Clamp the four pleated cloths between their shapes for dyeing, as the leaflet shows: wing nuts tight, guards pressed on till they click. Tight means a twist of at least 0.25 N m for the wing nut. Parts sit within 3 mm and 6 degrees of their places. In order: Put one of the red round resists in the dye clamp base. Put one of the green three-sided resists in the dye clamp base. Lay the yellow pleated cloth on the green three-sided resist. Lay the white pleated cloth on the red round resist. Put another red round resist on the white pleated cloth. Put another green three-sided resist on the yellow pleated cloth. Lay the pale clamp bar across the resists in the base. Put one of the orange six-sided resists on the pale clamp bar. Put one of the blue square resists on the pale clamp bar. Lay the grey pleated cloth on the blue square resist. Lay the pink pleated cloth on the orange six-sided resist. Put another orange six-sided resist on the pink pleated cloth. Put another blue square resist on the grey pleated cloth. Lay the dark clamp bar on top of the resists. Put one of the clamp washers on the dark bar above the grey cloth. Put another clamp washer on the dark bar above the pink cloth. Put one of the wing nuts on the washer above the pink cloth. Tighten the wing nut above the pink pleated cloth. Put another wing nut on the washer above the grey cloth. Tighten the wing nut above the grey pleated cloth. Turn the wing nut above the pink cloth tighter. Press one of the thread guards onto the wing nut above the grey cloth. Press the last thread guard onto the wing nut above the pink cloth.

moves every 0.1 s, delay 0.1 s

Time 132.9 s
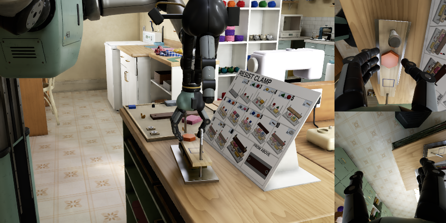C517 R520533395499600500498500600126t500425645i523574647m500574647r477574647e457454358 L522598503497600501599502514052t500535645i523467646m500466647r477467646e505489565

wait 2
L499492501t500498500m500501500r500501500
L499482501t500495499i500502500m500503499r500502500
L499467501t500499500i500501500m500501500r500500501
L498453501m500501500
L499443504r500499500e491465508
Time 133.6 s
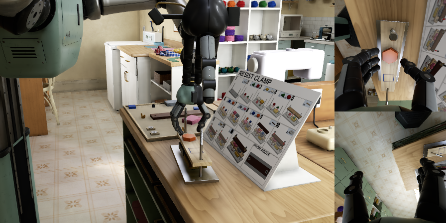C517 R520534395499600500498500600126t500425645i523574647m500574647r477574647e457454358 L522588503498600500599502514048t500533644i523468646m500467646r477468647e503482567

L500444511e486458510
L502465531e482466522
L505488551500501501500e481485536
L507501563500502501500e480499543
L508507565500502500500e479505542
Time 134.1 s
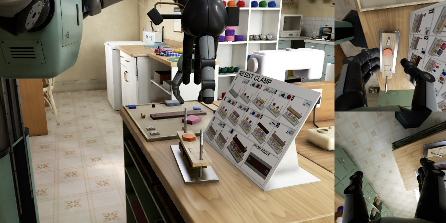C517 R520533394499600500498500600126t500425645i523574647m500574647r477574647e457453358 L524569519497600500599503513049t500534645i523468646m500467647r477467646e493469582

L507509564500502500500
L507508561500502500500
L507508561500502500500
L507508562501502499500
L507509562501502499500
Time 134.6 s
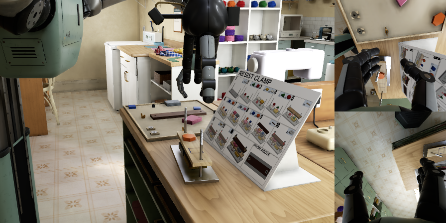C517 R520533395499600500498500600126t500425645i523574647m500574647r477574647e457454358 L529575556497600500600503508049t500534645i523468646m500468647r477467646e481473602

L507509563500502500500
L507509561500502500500
L507510560
L507510561501502500500
L507510561e494514508
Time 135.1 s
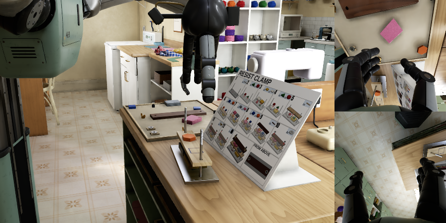C517 R520533395499600500498500600126t500425645i523574647m500574647r477574647e457454358 L533580587497600499600503505049t500534645i523468646m500468647r477467646e471479612

L507511560501502499500e496518507
L506513561
L506514560500502499500
L507515559500502500500e512517494
L507519558501502500500e519526490
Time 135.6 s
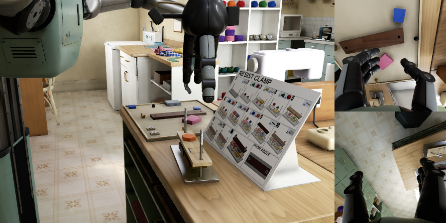C517 R520533395499600500498500600126t500425645i523574647m500574647r477574647e457454358 L538587620497600499600503502049t500534645i523468646m500468647r477467646e472488614

L507523552
L504528539501501499500
L503529523e520533481
L500524510
L499515502
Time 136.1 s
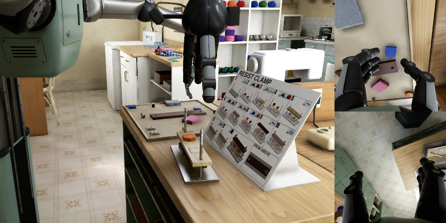C517 R520533395499600500498500600126t500425645i523574647m500574647r477574647e457454358 L541601641497600499600503500049t500534645i523468646m500468647r477467646e482503605

L499506499
hold
L499499499500500500500
L499499499
hold
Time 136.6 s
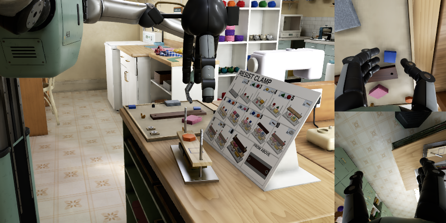C517 R520533395499600500498500600126t500425645i523574647m500574647r477574647e457454358 L541604642497600499600503500049t500534645i523468646m500468647r477467646e483505604

hold
hold
L497498498
L497498497
hold
